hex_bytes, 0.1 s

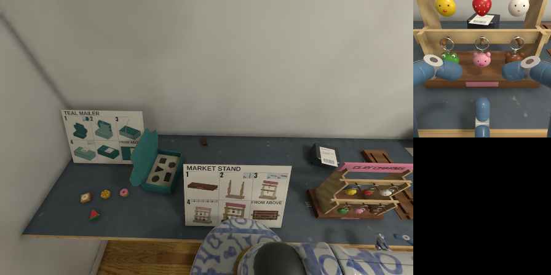R 640 711 160, 2 17 99, 86 49 -11, 47, tips 0 -32 133, 27 16 133, -27 16 133. Base. Head 2 48. Camera 1606, 0 74 67, 100 0 0

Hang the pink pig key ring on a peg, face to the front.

8667C67DE80B80E805A8B8007EA81C81D81282A7E0812827800800800800800
